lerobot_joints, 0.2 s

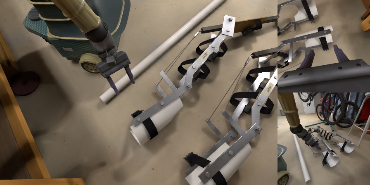R joints 82 60 17 128 0 -40 149, 273 -431 286, 36 -46 -81, -74 -67 6, 64. Torso joints 196. Camera 434 -731 871, -15 42 -89, 99 13 -11
{"j1.pos": 82.3, "j2.pos": 59.7, "j3.pos": 16.7, "j4.pos": 128.1, "j5.pos": -0.5, "j6.pos": -39.7, "j7.pos": 149.0, "grip.pos": 58, "t1.pos": 195.9}

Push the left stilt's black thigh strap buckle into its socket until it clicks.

{"j1.pos": 82.3, "j2.pos": 59.4, "j3.pos": 16.8, "j4.pos": 128.2, "j5.pos": -0.4, "j6.pos": -39.6, "j7.pos": 149.0, "grip.pos": 58, "t1.pos": 191.1}
